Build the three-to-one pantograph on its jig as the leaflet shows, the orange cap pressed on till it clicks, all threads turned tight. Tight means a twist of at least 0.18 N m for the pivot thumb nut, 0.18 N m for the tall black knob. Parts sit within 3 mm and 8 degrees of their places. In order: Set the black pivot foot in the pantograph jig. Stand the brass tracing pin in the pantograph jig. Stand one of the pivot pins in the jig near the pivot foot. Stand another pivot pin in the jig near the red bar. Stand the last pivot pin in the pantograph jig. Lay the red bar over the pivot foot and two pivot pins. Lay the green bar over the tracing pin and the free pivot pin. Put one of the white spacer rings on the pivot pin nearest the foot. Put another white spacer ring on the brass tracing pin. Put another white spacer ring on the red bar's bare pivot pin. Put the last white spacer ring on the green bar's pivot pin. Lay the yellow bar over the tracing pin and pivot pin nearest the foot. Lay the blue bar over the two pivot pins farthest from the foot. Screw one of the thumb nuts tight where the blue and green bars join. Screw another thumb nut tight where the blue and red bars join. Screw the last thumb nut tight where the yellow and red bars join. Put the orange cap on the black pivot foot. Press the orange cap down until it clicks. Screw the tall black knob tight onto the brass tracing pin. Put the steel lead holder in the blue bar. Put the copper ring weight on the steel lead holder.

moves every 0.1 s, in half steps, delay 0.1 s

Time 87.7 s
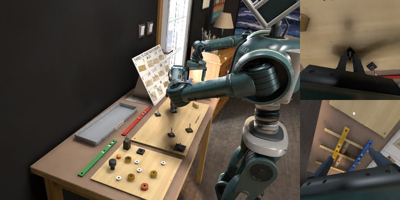C525 R571635613499600500405499470110e645567617 L536653550499600500433499426019e530597475

L490454495500488500517
L474444488500470500500
L454444479500448500500
L436450469499426498500
L422462462500412500500e476488465
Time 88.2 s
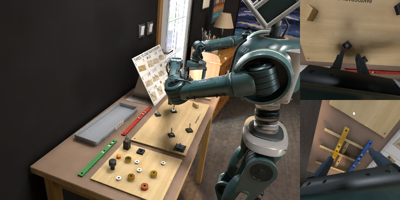C525 R571635613499600500405499470110e645567617 L529641547499600500456499410036e525593471

L413474460500408500500e477490463
L411484459500406500500
L410492458500408500500
L410502458500408500500
L411512456500408500500
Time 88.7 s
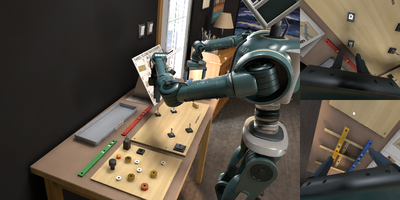C525 R571635613499600500405499470110e645567617 L506635536499600499538500407036e521592462

L419524461500410500500
L429536466500416500500e498506489
L446546475500436500500e501508494
L469552484499462503500e505514497
L487550494501482502500
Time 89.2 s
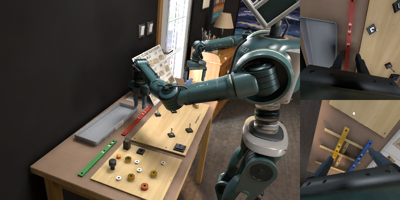C525 R571635613499600500405499470110e645567617 L489642528499600499587500451036e521594460

L497540499500494500500
L498526501
L501512502
hold
hold
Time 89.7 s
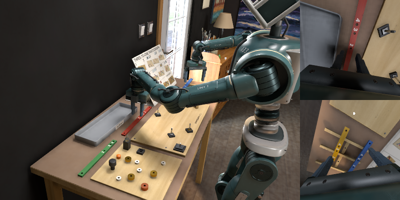C525 R571635613499600500405499470110e645567617 L487651527499600499591500459036e522597460

hold
hold
L500508500
L500518500
L501526502
L500528500
